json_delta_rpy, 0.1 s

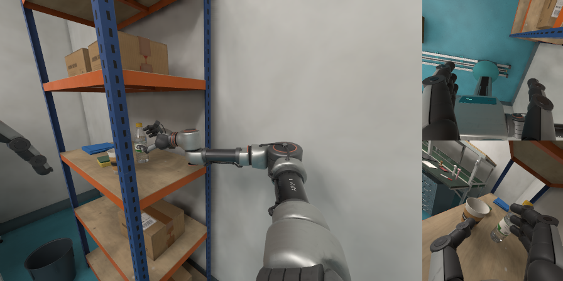R 713 -526 1114, 98 18 -10, 20 -78 59, 63, tips 0 -41 145, 23 39 146, 0 39 146, -23 39 146. L 478 -76 1180, 0 0 -100, 0 -100 0, 126, tips 0 76 145, 23 -74 147, 0 -74 147, -23 -74 147. Base. Camera 99 -80 1293, 50 -83 -25, -85 -52 0

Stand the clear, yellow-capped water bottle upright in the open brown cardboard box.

{"right": {"position": {"x": 7.3, "y": -6.9, "z": 0.7}, "rotation": {"roll": 2.9, "pitch": 1.2, "yaw": -2.8}, "grip": 0.51}}
